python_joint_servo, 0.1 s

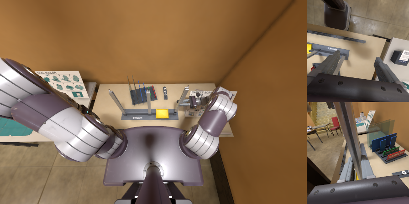R joints 37 77 32 49 -129 -90 -162, 404 -233 1000, 1 97 -25, 100 -1 0, 22. L joints 54 -6 38 120 -3 30 -50, 205 393 1167, -4 -1 -100, -2 100 -1, 94. Torso joints 916. Base. Head 0 62. Camera 7 -1 1773, 47 0 -88, 0 -100 0
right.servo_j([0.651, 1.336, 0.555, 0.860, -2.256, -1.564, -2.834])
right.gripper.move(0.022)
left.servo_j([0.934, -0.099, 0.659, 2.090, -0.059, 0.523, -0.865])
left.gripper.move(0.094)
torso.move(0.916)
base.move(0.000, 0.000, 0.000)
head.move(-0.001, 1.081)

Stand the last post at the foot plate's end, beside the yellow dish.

right.servo_j([0.652, 1.352, 0.549, 0.849, -2.254, -1.568, -2.834])
right.gripper.move(0.000)
head.move(0.001, 1.079)
